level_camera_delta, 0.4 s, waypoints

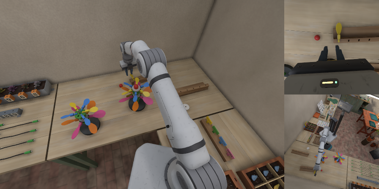R -99 669 702, -2 100 2, 90 1 43, 26. Base. Head 11 53. Camera 801, 0 80 60, 100 0 0

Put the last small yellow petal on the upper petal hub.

R523539528501503500500 B500500500
